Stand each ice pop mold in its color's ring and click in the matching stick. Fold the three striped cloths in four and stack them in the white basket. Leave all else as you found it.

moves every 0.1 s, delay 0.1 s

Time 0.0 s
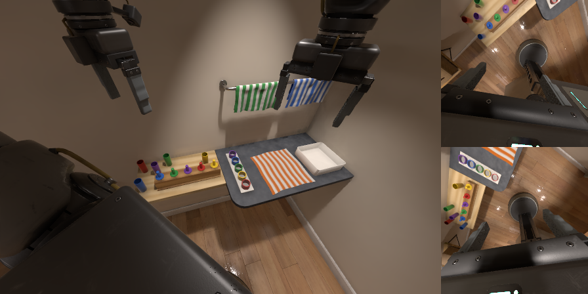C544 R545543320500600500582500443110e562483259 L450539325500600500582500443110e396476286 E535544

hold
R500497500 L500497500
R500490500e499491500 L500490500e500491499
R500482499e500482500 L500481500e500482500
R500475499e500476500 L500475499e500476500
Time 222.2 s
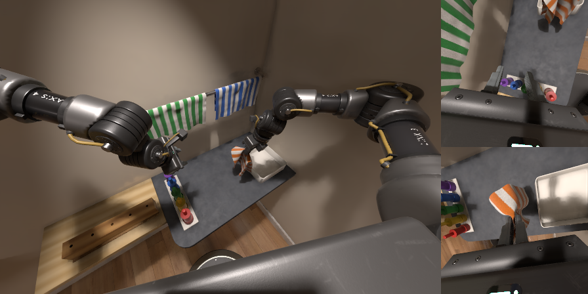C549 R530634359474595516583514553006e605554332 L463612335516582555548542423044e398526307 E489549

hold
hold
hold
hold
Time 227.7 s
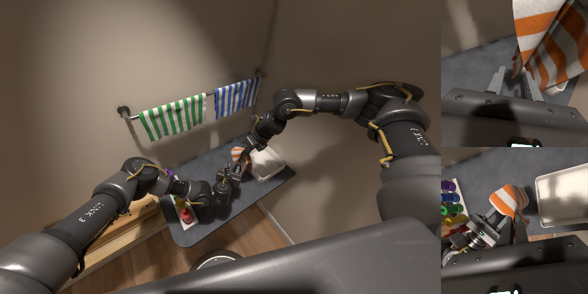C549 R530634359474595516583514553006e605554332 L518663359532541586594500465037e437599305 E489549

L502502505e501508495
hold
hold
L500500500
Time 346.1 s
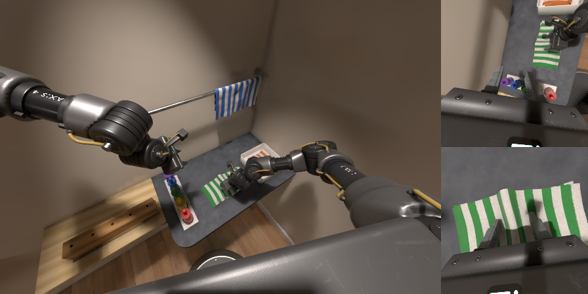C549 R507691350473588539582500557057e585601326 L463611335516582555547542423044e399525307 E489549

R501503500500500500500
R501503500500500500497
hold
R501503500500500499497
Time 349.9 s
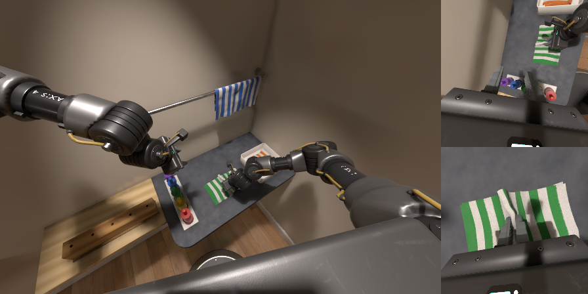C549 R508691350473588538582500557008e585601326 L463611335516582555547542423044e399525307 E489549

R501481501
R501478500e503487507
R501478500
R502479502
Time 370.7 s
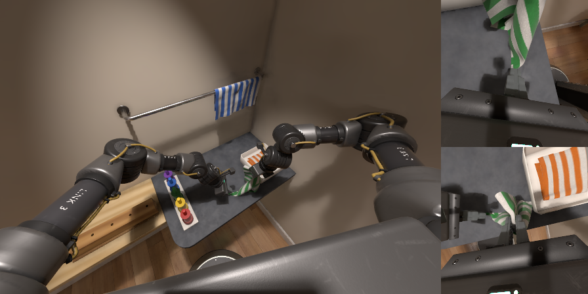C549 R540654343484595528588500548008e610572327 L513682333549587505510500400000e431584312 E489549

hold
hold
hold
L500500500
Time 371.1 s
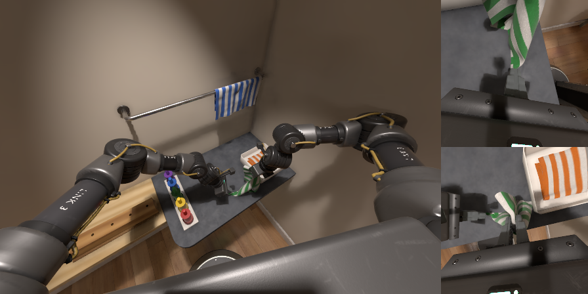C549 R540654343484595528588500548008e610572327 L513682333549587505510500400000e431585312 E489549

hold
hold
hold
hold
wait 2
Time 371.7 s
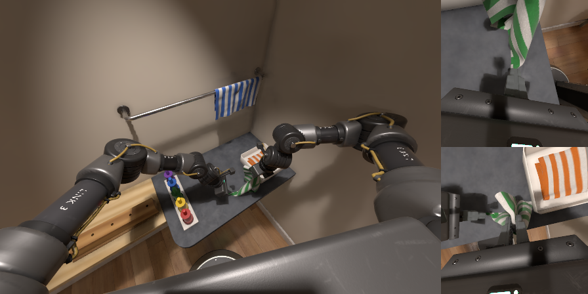C549 R540654343484595528588500548008e610572327 L513682333549587505510500400000e431585312 E489549

R496493504500498500500 L498496501500499499514
R491486508501495500500 L495491502500499498509
R485477514501492501500 L492486505500498498500
R481473517502491501500 L490484505500497498500
R480470519502490501500 L490482506500496497500
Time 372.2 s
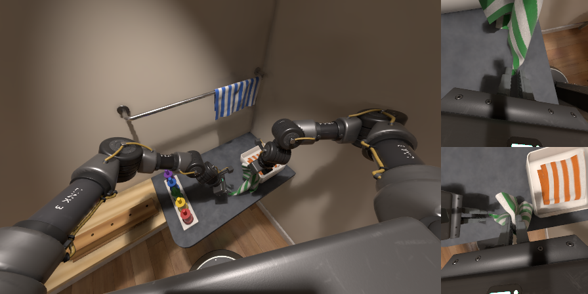C549 R537650346482594528585500553008e609569328 L511679334551586506511500401014e428583312 E489549

R481470518502490501500 L490481506501496497504
R483472517502490501500 L490482506501497497500
R485475515502489502500 L490482506500497497514
R488479513502488502500 L490482507500497497500
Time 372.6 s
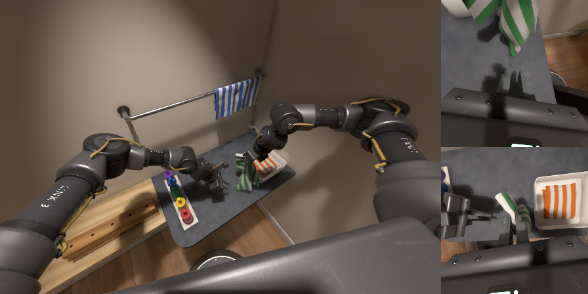C549 R530638353477593528576500565008e606563331 L507672336553584509516500401018e421580313 E489549

R491482511501487502500 L491483506500496497505
R494486508501487502500 L492484506501496497500e486490500
R496488506500486503500 L492484506501497497500
R497489506500486503500e509493496 L493483506501498496500
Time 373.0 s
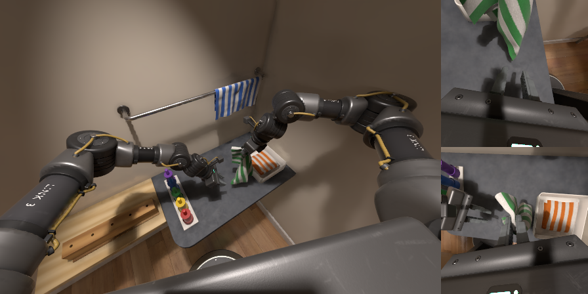C549 R526631358470592524564501577008e606560331 L504665339556582512521500402028e414576312 E489549

R498490506501486503500 L494485506501497495503
R498491505501487502500 L495485507501497494500
R497491504501487502500 L494486508502498494500
R497490505500487502500 L495486507502499493500
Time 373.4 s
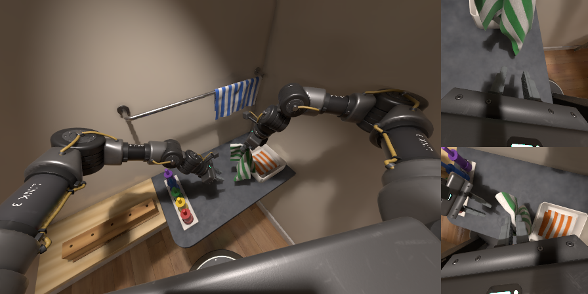C549 R525627360462591518548502588008e609557330 L501659342561578516525500403031e408574311 E489549

R498490505500486502500 L496487507502498493500
R499490505500486502500 L497488507502498493500
R498491504501487502500 L497488507503498493505
R498491504501487503500 L497488507503498493500
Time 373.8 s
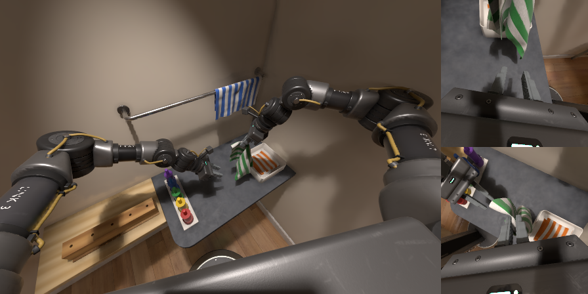C549 R524623362457590511530503595008e610556330 L500653345567572519527500404031e402574309 E489549

R498490505501487503500 L497487507502498493500
R498490505500486502500 L497487507502498493497
R498490505500486502500 L497487508502498493500
R498490504500486502500 L496488508502498493500
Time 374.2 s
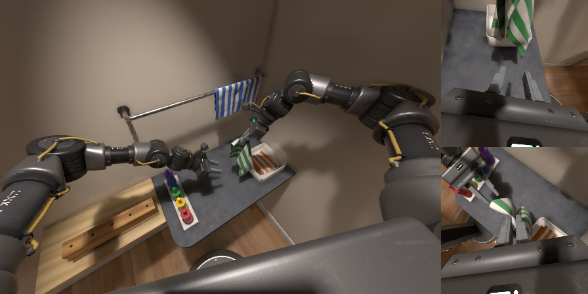C549 R524619364452588503512503599008e609554330 L498649348573564523530501405036e397576307 E489549

R498490504501487502500 L496488508502498493500
R498490504501487502500 L497488506503498493500
R499490504501487502500 L497487507503498493500e492503495
R499491504500486502500 L497487507503498493500e492502495
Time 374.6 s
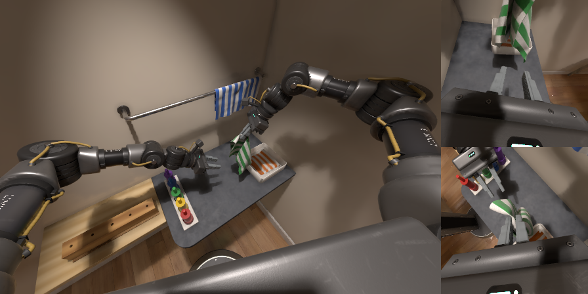C549 R523615365450586495493502600008e606552332 L497644351578556527533501405033e393578304 E489549

R499491504500486502500 L496487508502498493506
R499490505501487502500 L496488507502498493500
R499490505501487502500 L496488507502498493500
R499492503500489502500 L497490505502499494500
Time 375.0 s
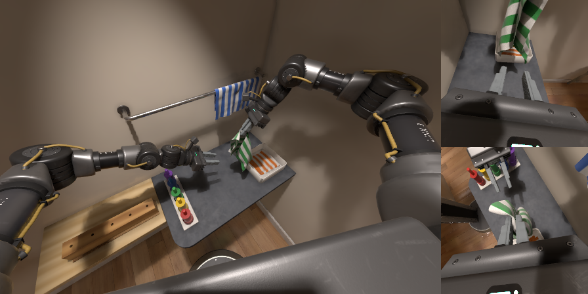C549 R523611367449585486474501597008e602548334 L496639354582548531535500406034e389579302 E489549

R499494502500492502500 L497492504502499496497
hold
L500499501500500499500
L501500500
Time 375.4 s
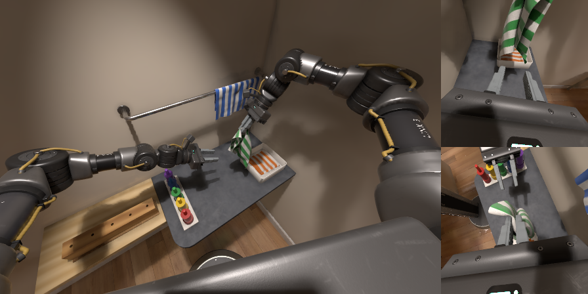C549 R522609368449584480463500593008e599546335 L495636356584542533537500407036e388580301 E489549

hold
hold
hold
hold
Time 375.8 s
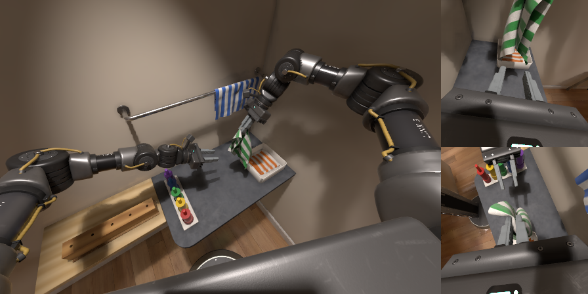C549 R522609368449584480463500593008e598546335 L495636356585542533536500407036e388580301 E489549

hold
hold
hold
hold
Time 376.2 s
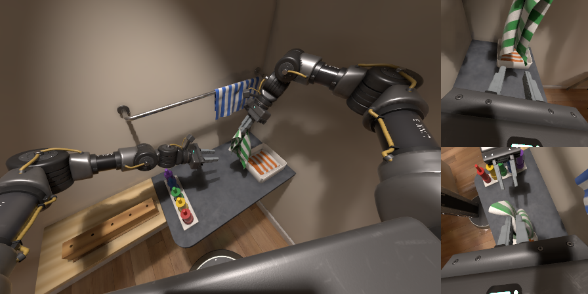C549 R522609368449584480463500593008e598546335 L495636356585542533536500407036e388580301 E489549

hold
hold
hold
hold
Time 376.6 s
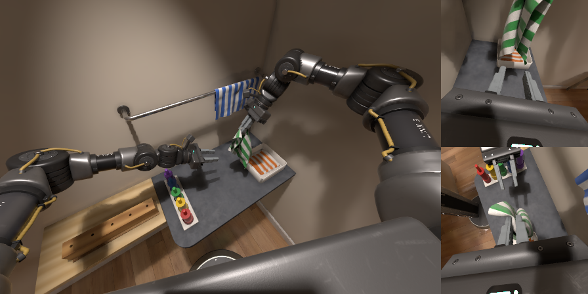C549 R522609368449584480463500593008e599546335 L495636356585542533536500407036e388580301 E489549

hold
hold
hold
hold
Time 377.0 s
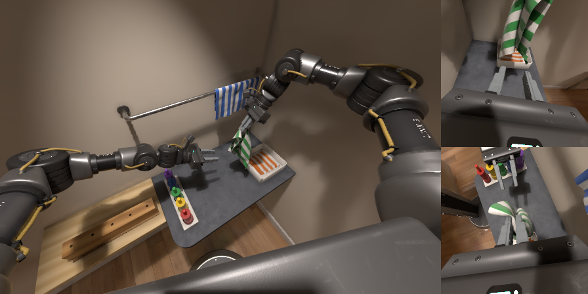C549 R522609368449584480463500593008e598546335 L495636356585542533536500407036e388580301 E489549

hold
hold
hold
hold
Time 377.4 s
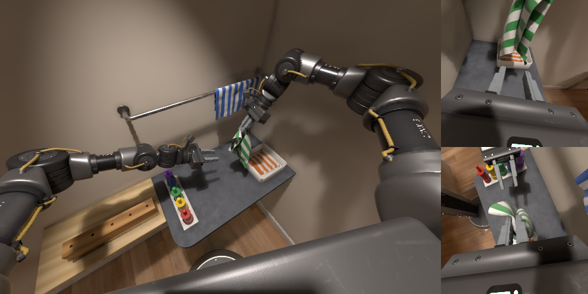C549 R522609368449584480463500593008e598546335 L495636356585542533536500407036e388580301 E489549

hold
hold
hold
hold
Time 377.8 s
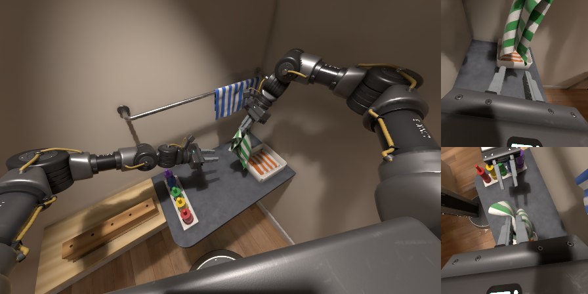C549 R522609368449584480463500593008e599546335 L495636356585542533536500407036e388580301 E489549

hold
hold
hold
hold
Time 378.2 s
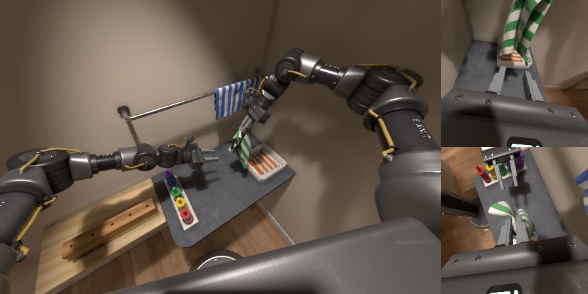C549 R522609368449584480463500593008e599546335 L495636356585542533536500407036e388580301 E489549

hold
hold
hold
hold
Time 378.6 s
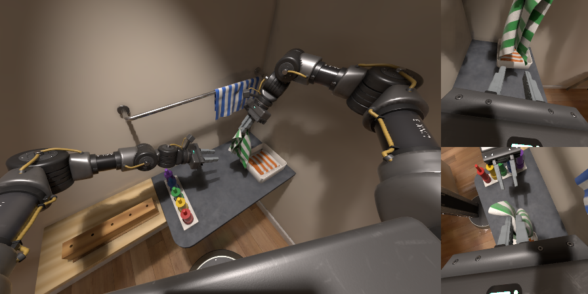C549 R522609368449584480463500593008e598546335 L495636356585542533536500407036e388580301 E489549

hold
hold
hold
L503498499500497500503
L506497497500494500496
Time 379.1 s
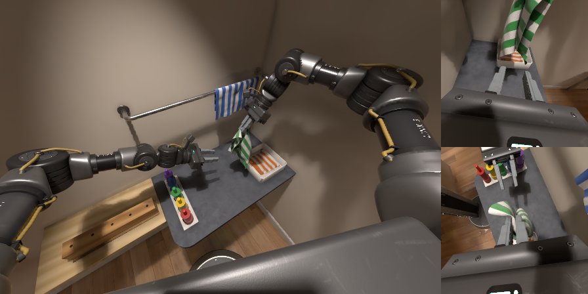C549 R522609368449584480463500593008e599546335 L495636356584542533537500407036e388580301 E489549

L509494495500491500500
L511493495500490500492
L512491495500489500500
L512492495500488500497e508504503
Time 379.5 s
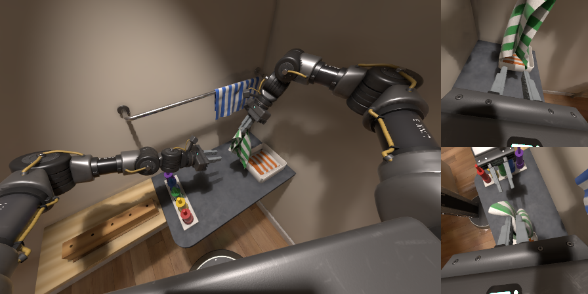C549 R522609368449584480463500593008e599546335 L498633354580542543548500412030e388582300 E489549

L512492495500488500500
L512493494500488500500
L513492494500488500500
L512492494500488500496
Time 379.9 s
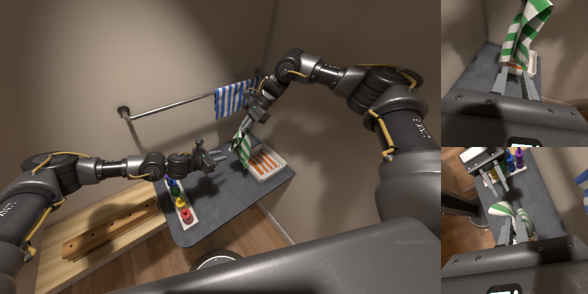C549 R522609368449584480463500593008e598546335 L503630352572542556562500421027e391584301 E489549

L512492495500488500500
L512493495500488500500
L514497500500490500500
L515501507501493500500e522506507
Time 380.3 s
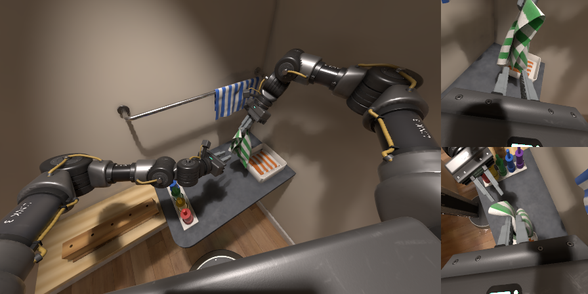C549 R522609368449584480463500593008e598546335 L508628350562542566574500432023e398588303 E489549

L514505511
L510506511500499500503
L505504506
hold
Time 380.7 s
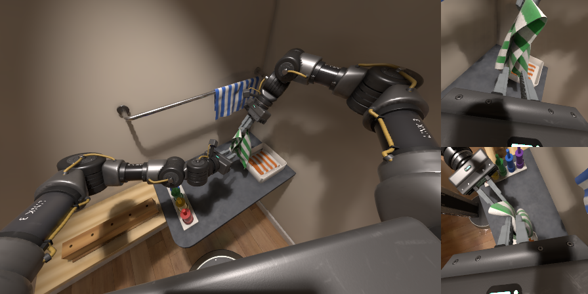C549 R522609368449584480463500593008e598546335 L513629354559542569576500436023e405590305 E489549

hold
L500500500500500500496
hold
hold
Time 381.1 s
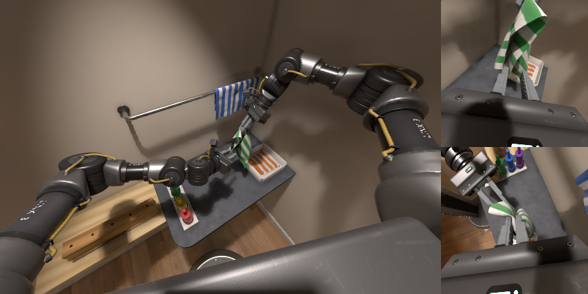C549 R522609368449584480463500593008e599546335 L513629354559542569576500436022e406590305 E489549

hold
hold
hold
hold
hold
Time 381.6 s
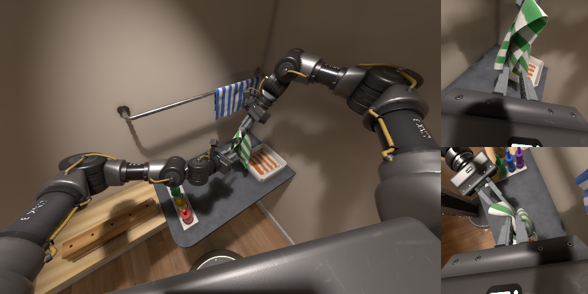C549 R522609368449584480463500593008e599546335 L513629354559542569576500436022e406590305 E489549

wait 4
L501501502
L503503504
L506504507
L507505509
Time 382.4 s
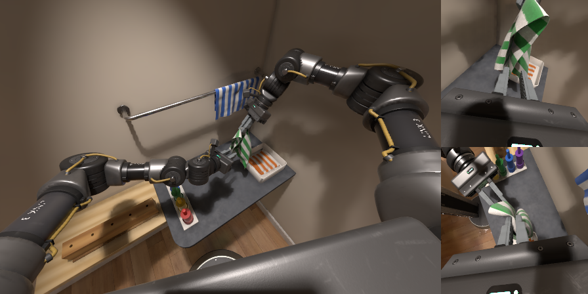C549 R522609368449584480463500593008e599546335 L514630355559542569576500435022e406590305 E489549

L507505510
L507505509
L505504507501500501500
L504503505
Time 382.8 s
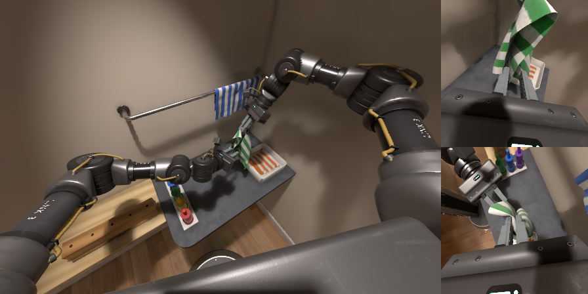C549 R522609368449584480463500593008e598546335 L517632359559542569576500435022e410592306 E489549

hold
hold
hold
hold
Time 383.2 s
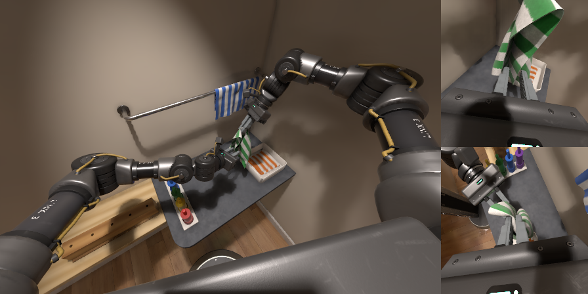C549 R522609368449584480463500593008e598546335 L518633360558542570576501435022e411592306 E489549

L500500500500500500478
hold
hold
hold
hold
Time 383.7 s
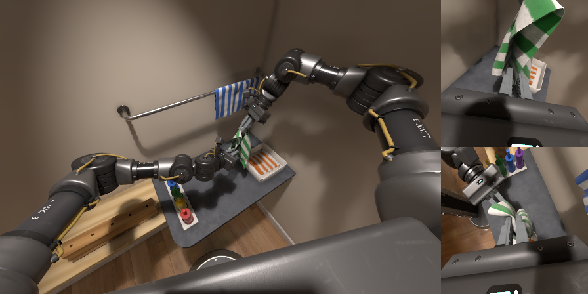C549 R522609368449584480463500593008e598546335 L518633360558542570576501435003e412592306 E489549

hold
hold
hold
hold
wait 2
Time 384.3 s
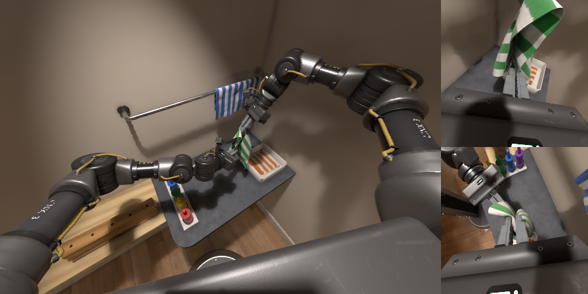C549 R522609368449584480463500593008e598546335 L518633360558542569576501435002e412592306 E489549

hold
hold
hold
hold
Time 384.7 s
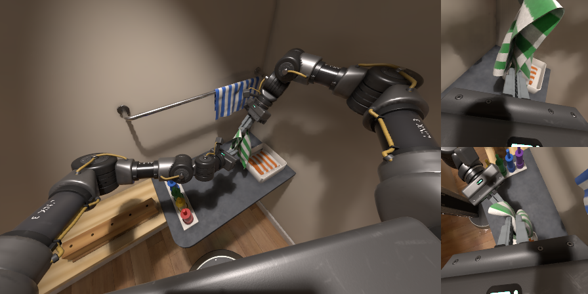C549 R522609368449584480463500593008e598546335 L518633360558542569576501435002e412592306 E489549

R498497499 L497495499498501502500
R495495499500499500500 L494490498497502505500
R492492498 L489483497496503508500e492472509
R491490496500498499500 L487481496496504510500e493466511
R490489496 L485478497495504511500
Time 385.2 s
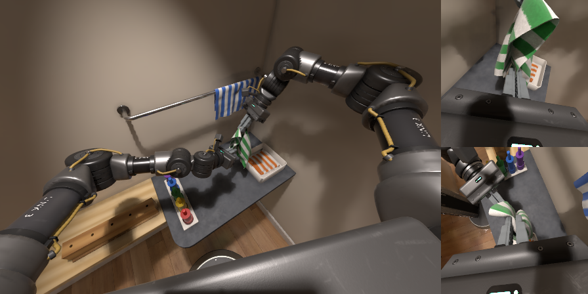C549 R521607368449584480462500593008e597545336 L515630359557548567575503434002e410587308 E489549

R490489496500499500500 L485478497495504511500
R491489496500499500500 L485477497494504512500
R491490496500498500500 L486478496494505512500
R491491496501498500500 L485477496495504512500
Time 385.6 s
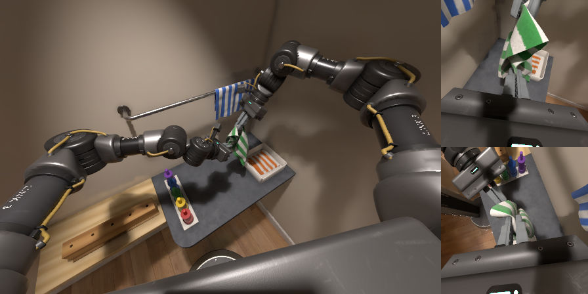C549 R517603367450584479461500592008e595543336 L510621358553560560570509429002e408573312 E489549

R491492497502499501500 L485478496495504512500e505456508
R491492497504499501500e501495499 L485479496495503512500
R492492497504499502500e503493498 L486479496495503512500
R493493497505498502500e504494498 L487479496495502513500
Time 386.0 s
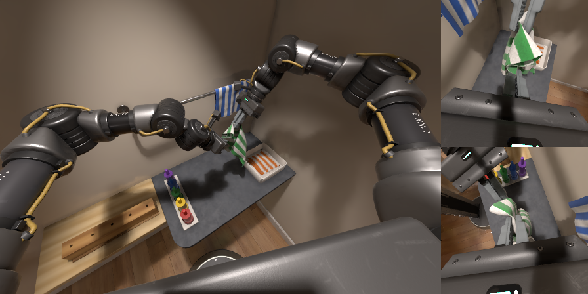C549 R513600365450584480459497591008e594541337 L504612357546571553564515425002e410556315 E489549

R493494497505498502500e502500499 L486480497496501513500
R493495497505498501500e503499499 L486480497496501513500
R493495497505499501500e503500499 L486481497496501513500
R492495498505499501500 L486480497496501513500e515463497
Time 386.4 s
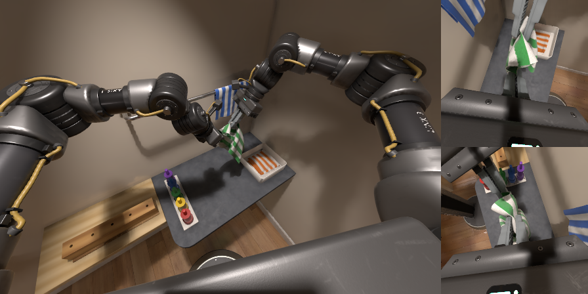C549 R510597364449584484456490589008e594539336 L498604356534581548559521422002e414542315 E489549

R492495497505499502500 L486481497497501513500e515457494
R492494497505498502500 L486480497497501512500e517456492
R493494497504498501500 L487481496496501512500e517458490
R494495497504499501500 L489484497497501510500e515466491
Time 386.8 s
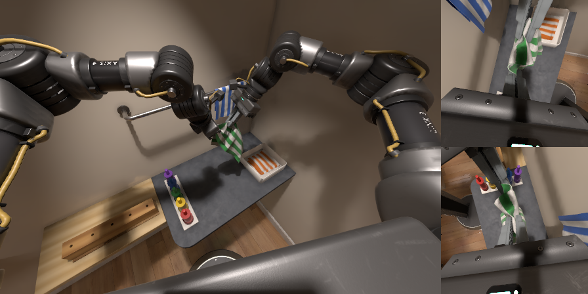C549 R507595363447584489455483588007e595539336 L492597354520587544554528420002e420526313 E489549

R496497498 L492489498498500507500e511475492
L495494499499500504500
R499500500
hold
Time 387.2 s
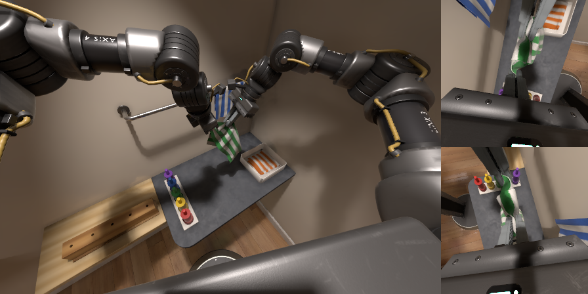C549 R506594363447584492455480587007e595539336 L489592354511591541551530419002e424515310 E489549

hold
R500500500501499500500
hold
R500499499500500500500
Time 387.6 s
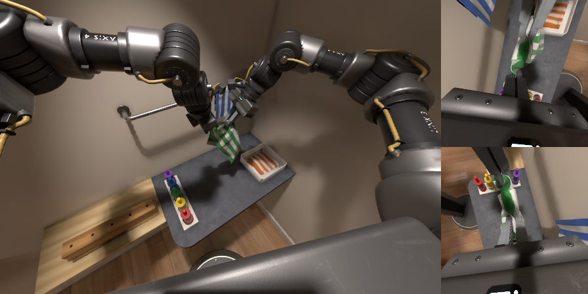C549 R506594363447584492454480587007e595539336 L489592354511591541550531419002e425515310 E489549

R500500499500500500529
R500500500500500500500
hold
hold
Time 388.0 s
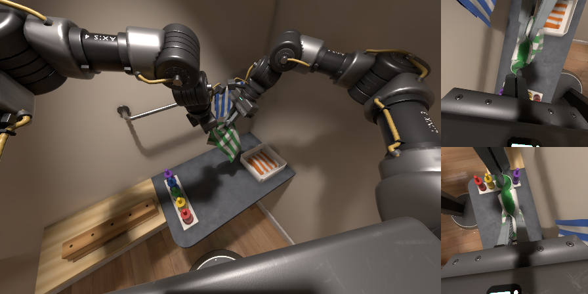C549 R506594363447584492454479586016e595539336 L489592354511591541550531419002e425515310 E489549

hold
hold
hold
hold
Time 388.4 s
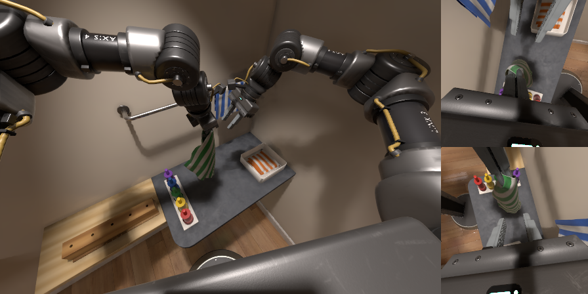C549 R506594363447584492454479586036e595539336 L489592354511591541550531419002e425515310 E489549

R507496504
R516493508499500499504
R525492513498500499500
R529496515497499499500
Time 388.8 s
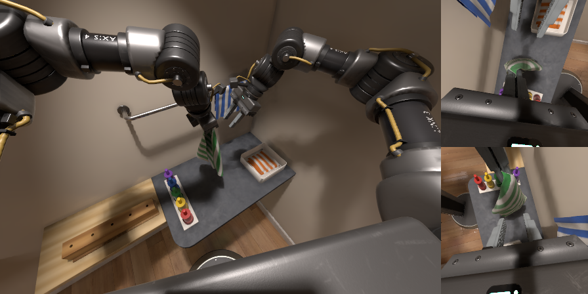C549 R508593364447584491454480586036e596538335 L489592354511591541550530419002e425515310 E489549

R526509514495498499500
R521522512492497499500
R516534510490497498500
R514538509491497498500e485508507
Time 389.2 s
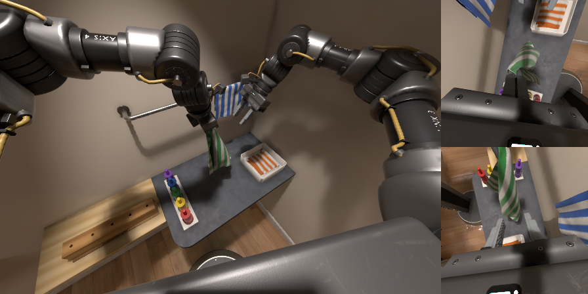C549 R518596370448584484451486586040e597538335 L489591354511591541550531419002e424515310 E489549

R512541507491497499500e482507507
R510541505492498500500
R505541502493499502500
R500542501495499504500
